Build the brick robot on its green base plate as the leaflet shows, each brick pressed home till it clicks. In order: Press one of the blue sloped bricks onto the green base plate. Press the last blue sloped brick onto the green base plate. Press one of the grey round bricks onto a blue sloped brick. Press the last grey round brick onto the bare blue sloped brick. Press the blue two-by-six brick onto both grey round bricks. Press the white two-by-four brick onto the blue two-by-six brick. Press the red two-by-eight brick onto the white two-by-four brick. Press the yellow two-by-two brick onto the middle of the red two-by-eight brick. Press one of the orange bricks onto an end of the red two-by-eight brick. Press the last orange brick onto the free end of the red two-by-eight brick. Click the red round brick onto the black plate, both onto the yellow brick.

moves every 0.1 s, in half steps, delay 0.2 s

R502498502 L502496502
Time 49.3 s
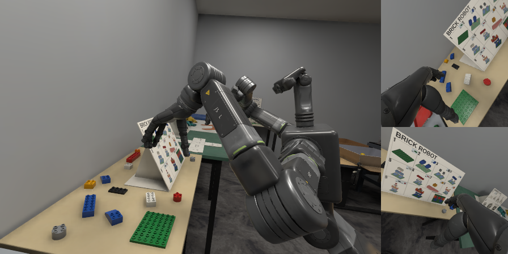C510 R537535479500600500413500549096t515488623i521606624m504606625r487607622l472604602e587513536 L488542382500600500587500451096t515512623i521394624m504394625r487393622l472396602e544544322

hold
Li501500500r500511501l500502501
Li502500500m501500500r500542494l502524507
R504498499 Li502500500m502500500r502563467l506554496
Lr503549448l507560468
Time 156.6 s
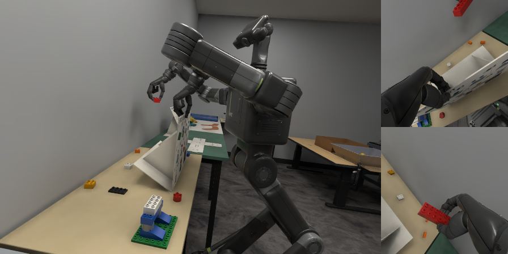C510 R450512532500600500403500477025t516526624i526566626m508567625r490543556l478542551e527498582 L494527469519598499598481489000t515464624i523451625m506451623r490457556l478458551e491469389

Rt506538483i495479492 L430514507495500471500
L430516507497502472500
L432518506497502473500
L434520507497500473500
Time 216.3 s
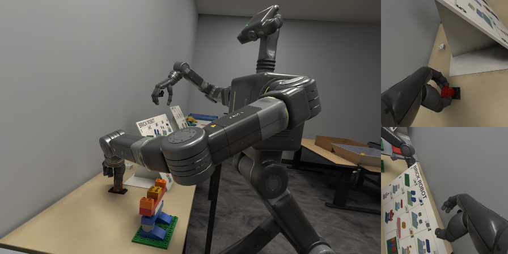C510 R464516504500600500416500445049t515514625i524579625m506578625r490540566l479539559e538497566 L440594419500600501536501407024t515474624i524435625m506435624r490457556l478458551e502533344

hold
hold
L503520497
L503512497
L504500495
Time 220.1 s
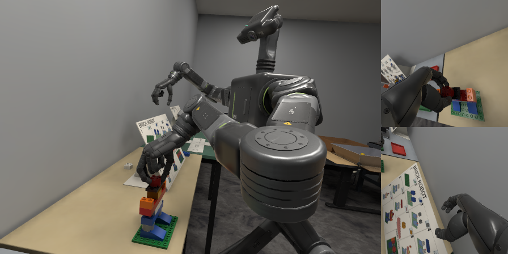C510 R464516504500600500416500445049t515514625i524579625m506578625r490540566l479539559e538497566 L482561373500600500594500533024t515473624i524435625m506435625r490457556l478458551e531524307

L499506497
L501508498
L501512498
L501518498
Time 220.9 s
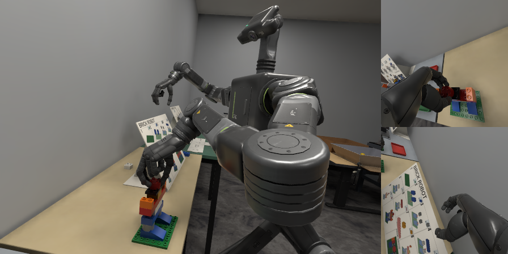C510 R464516504500600500416500445049t515514625i524579625m506578625r490540566l479539559e538497566 L482563373499600500594501533023t515473624i524435625m506435625r490457556l478458551e532525307

L501524496
hold
hold
L501520496t501484496i499508498m500507498
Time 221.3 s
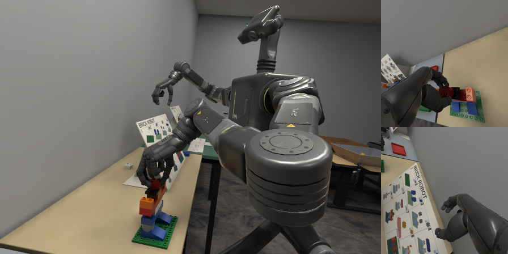C510 R464516505500600500416500445049t515514625i524579625m506578625r490540566l479539559e537497566 L482563373498600500594502533023t515473624i524435625m506435624r490457556l478458551e532525306

L501516498t500501500i500501500m500501500
L501510498i500499500m500499500
L503500499t500501500i500498500m500498500
L503496499t500501500i500498500m500497501
L503492499t500502500i500497500m500497501
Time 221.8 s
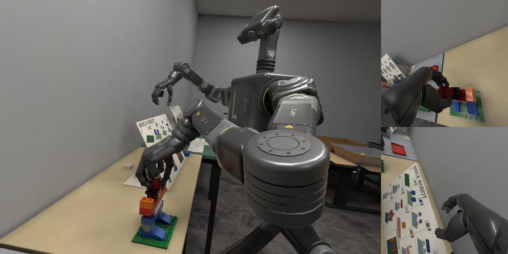C510 R464516504500600500416500445049t515514625i524579625m506578625r490540566l479539559e538497566 L482564373500600500594500533028t515476624i524433625m506434624r490457556l478458551e532525307

L501484498t500507500i500492500m500491501r500501504l501502502
L499474497t500512500i500487500m500486500l500501502
L494460493500502500500t500515500i500484500m500483500r501503504l500501504
L484448487500508500500t500513500i500487500m500487500r500501505l500501503
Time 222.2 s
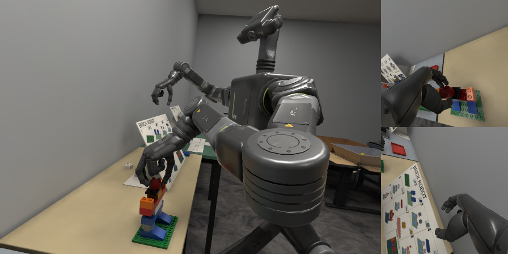C510 R464516504500600500416500445049t515514625i524579625m506578625r490540566l479539559e538497566 L482562373500600500594500533039t515481624i524427625m506427625r490458558l478459552e532524307

L462440466501526498500r500501505l501502504
L441436442501544498500r500500504l501501504
L429430418501562498500l501501503
L426426409502572501500r500500501e568444464
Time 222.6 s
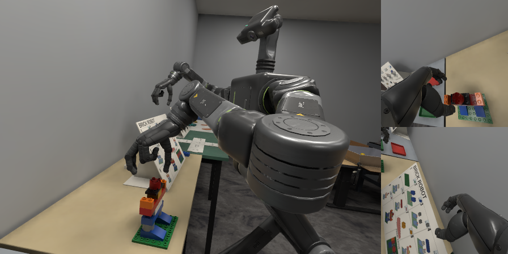C510 R464516504500600500416500445049t515514625i524579625m506578625r490540566l479539559e538497566 L477552368501600500598499522069t515495624i524412626m506412625r490460564l478461557e533519304

L433430413503568503500r500500501
L442440428503556503500
L461460452501538503500
L477476472501522503500
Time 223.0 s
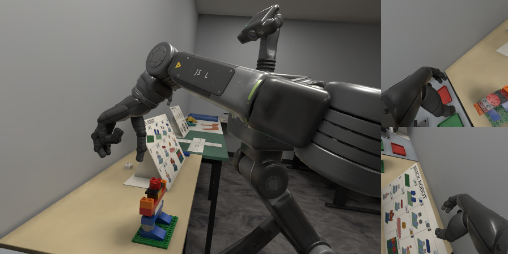C510 R464516504500600500416500445049t515514625i524579625m506578625r490540566l479539559e538497566 L463538352501600500597499476070t515496624i524411625m506411625r490460566l479461559e545508297

L490490487499510502500
hold
hold
hold
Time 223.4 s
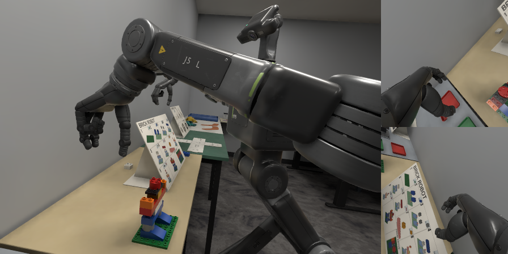C510 R464516504500600500416500445049t515514625i524579625m506578625r490540566l479539559e538497566 L459533346500600500593500463070t515496624i524411625m506411625r490460566l479461559e545507297

hold
hold
hold
hold
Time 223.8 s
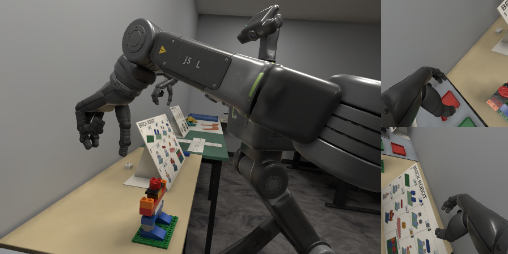C510 R464516504500600500416500445049t515514625i524579625m506578625r490540566l479539559e538497566 L459533346500600500593500463070t515496624i524411625m506411625r490460566l479461559e545507297

hold
hold
hold
hold
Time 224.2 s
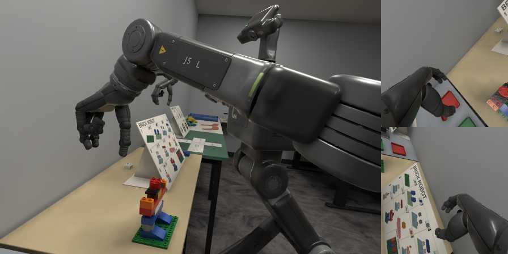C510 R464516504500600500416500445049t515514625i524579625m506578625r490540566l479539559e538497566 L459533346500600500593500463070t515496624i524411625m506411625r490460566l479461559e545507297

done
